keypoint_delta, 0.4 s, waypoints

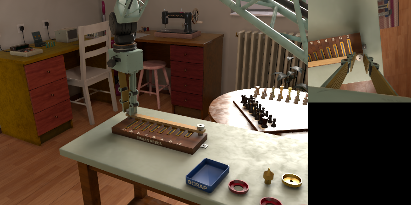R -121 491 1177, 0 100 0, -65 0 76, 34. Base. Camera 1326, -2 37 93, 100 4 0

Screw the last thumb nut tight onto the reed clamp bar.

R500500500501500534499500467
